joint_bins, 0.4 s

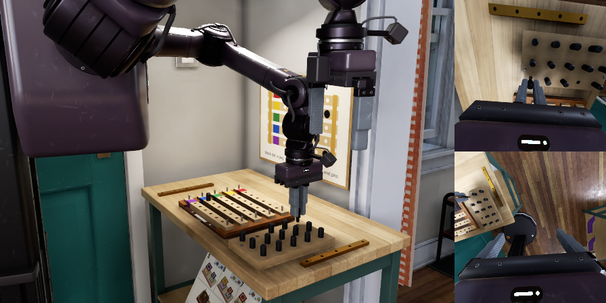R joints -41 134 59 123 -78 31 161, 400 -194 1130, 0 0 -100, 0 -100 0, 110. L joints 88 26 -111 86 -68 -1 -105, 499 116 877, 0 0 -100, -97 -25 0, 12. Torso joints 786. Base. Camera 69 -727 1252, 28 93 -24, 96 -29 -1

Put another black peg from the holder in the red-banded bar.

128 128 128 128 128 128 128 255 140 160 129 152 121 130 118 13 128 128 128 128
